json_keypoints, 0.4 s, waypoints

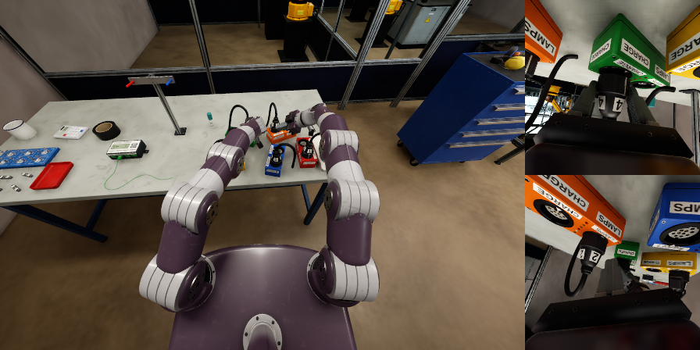R 706 -103 122, 42 64 -65, -90 24 -35, 0. L 743 55 95, 74 22 -63, -29 96 0, 54. Camera 14 -3 695, 58 -1 -81, -2 -100 0
{"right": {"points": [656.0, -179.7, 199.8, 715.5, -105.7, 125.6, 697.4, -101.0, 118.5]}, "left": {"points": [653.9, 28.4, 170.8, 732.3, 90.6, 94.9, 753.5, 19.9, 94.8]}}

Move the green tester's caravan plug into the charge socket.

{"right": {"points": [656.7, -179.5, 199.8, 716.1, -105.7, 125.4, 698.0, -101.0, 118.4]}, "left": {"points": [650.9, 58.2, 161.2, 744.2, 87.7, 84.7, 742.5, 23.9, 84.6]}}
